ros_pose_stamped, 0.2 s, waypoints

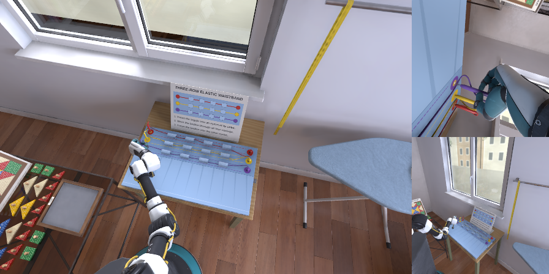R 649 -385 64, 72 -53 -46, 60 80 1, 0, tips 18 35 106, 19 55 108, 7 45 63, -10 43 56, -22 42 51. Base. Camera -13 -364 1118, 40 -27 -88, -58 -81 -1
pose: {position: {x: 0.6489, y: -0.3851, z: 0.0644}, orientation: {x: 0.269, y: 0.810, z: -0.161, w: 0.496}}
gripper: {position: 0.0000}
thumb: {thumb_x: 0.0178, thumb_y: 0.0355, thumb_z: 0.1060}
index: {index_x: 0.0187, index_y: 0.0548, index_z: 0.1079}
middle: {middle_x: 0.0066, middle_y: 0.0455, middle_z: 0.0626}
ring: {ring_x: -0.0104, ring_y: 0.0434, ring_z: 0.0555}
little: {little_x: -0.0221, little_y: 0.0420, little_z: 0.0508}
base: {forward: 0.0000, left: 0.0000, turn_left: 0.000}

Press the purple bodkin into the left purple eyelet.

pose: {position: {x: 0.6489, y: -0.3851, z: 0.0604}, orientation: {x: 0.272, y: 0.809, z: -0.163, w: 0.494}}
gripper: {position: 0.0001}
thumb: {thumb_x: 0.0186, thumb_y: 0.0415, thumb_z: 0.1036}
index: {index_x: 0.0198, index_y: 0.0490, index_z: 0.1045}
middle: {middle_x: 0.0066, middle_y: 0.0445, middle_z: 0.0634}
ring: {ring_x: -0.0106, ring_y: 0.0437, ring_z: 0.0553}
little: {little_x: -0.0216, little_y: 0.0419, little_z: 0.0508}
base: {forward: 0.0000, left: 0.0000, turn_left: 0.001}
